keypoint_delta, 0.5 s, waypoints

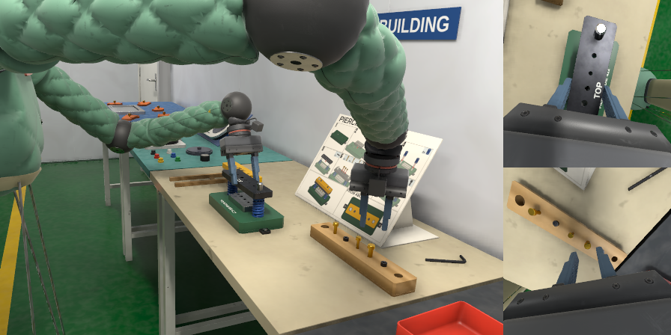R 274 344 870, 3 100 8, 94 0 -34, 34. L -3 352 1176, 16 92 -36, -91 0 -41, 56. Base. Camera 1315, 1 26 97, 100 -4 0

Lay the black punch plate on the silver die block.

R500500500 L499505500509501505491500497
